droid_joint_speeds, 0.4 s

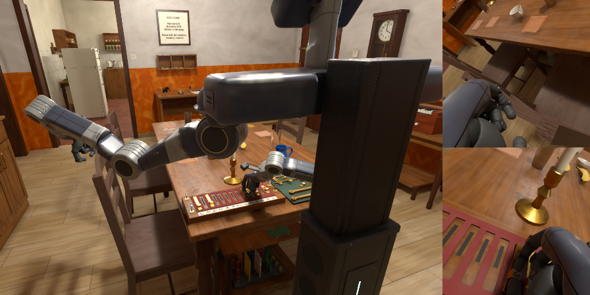R joints 56 18 -109 108 -11 -72 69, 397 2 794, 4 25 -97, 100 -9 2, 2, tips 18 34 106, 20 57 108, 7 45 63, -10 43 56, -22 42 51. L joints 51 72 11 42 28 -107 -73, 491 588 1013, 0 -1 -100, -88 47 0, 13, tips 17 -27 107, 17 -67 108, 6 -43 74, -10 -40 66, -21 -39 60. Torso joints 575. Base. Camera -449 394 1375, 88 -30 -36, -32 -95 -1

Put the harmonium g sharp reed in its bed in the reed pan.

[-0.45, -0.20, 0.41, -0.08, -0.31, -0.26, -0.22, 1.00, 0.000, 0.000, 0.000, 0.000, 0.000, 0.000, 0.000, 0.000, 0.000, 0.000, 0.000, 0.000, 0.000, 0.000, 0.000, 0.00, 0.00, 0.00, -0.01, 0.00, 0.00, 0.00, 0.86, 0.000, 0.000, 0.000, 0.000, 0.000, 0.000, 0.000, 0.000, 0.000, 0.000, 0.000, 0.000, 0.000, 0.000, 0.000, 0.000, 0.000, 0.000, 0.000]
